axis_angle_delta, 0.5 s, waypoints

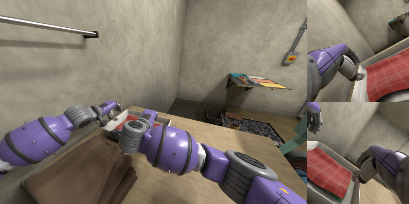R 607 79 128, 54 -9 -84, 83 -13 55, 38, tips 15 20 124, 21 73 125, 4 74 125, -13 74 122. L 669 271 128, 54 -9 -84, -83 14 -55, 38, tips 15 -20 125, 21 -73 125, 4 -73 125, -13 -74 121. Base. Head 7 26. Camera 203 11 445, 89 11 -44, 12 -99 0

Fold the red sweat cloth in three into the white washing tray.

right position: 0.1 -1.3 3.3; rotation: -0.06 -0.83 0.55 5.0; gripper: 7.3; thumb: 0.0 -1.7 0.0; index: 0.0 1.7 0.0; middle: 0.0 1.7 0.0; ring: 0.0 1.7 0.0
left position: 0.0 -0.3 3.6; rotation: -0.11 -0.98 0.14 3.5; gripper: 7.1; thumb: 0.0 1.8 0.0; index: 0.0 -1.7 0.0; middle: 0.0 -1.7 0.0; ring: 0.0 -1.7 0.0
base: 0.0 0.0 0.0
